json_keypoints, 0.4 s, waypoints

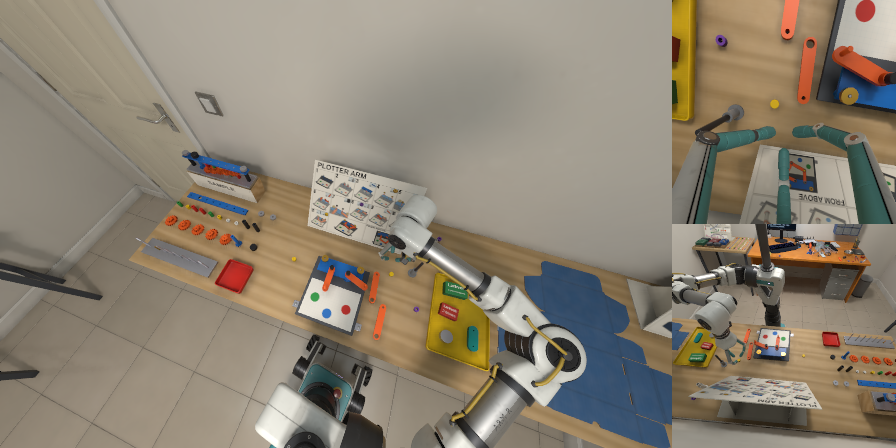R 601 -11 910, 0 0 -100, 20 98 0, 26, tips 0 -19 199, 17 10 199, -17 10 199. Base. Camera 238 26 1681, 44 24 -87, 47 -88 0
{"arm": {"points": [600.9, -10.5, 1029.6, 596.6, -33.3, 909.6, 605.9, 12.2, 909.6], "thumb": [0.0, -19.4, 199.1], "index": [16.8, 10.0, 199.1], "middle": [-17.3, 9.8, 199.3]}, "base": [0.0, 0.0, 0.000]}

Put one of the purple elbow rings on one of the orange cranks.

{"arm": {"points": [717.5, -93.5, 1048.2, 709.8, -115.6, 928.2, 725.1, -72.1, 928.1], "thumb": [0.0, -18.9, 199.1], "index": [17.3, 10.6, 199.1], "middle": [-17.3, 9.9, 199.3]}}
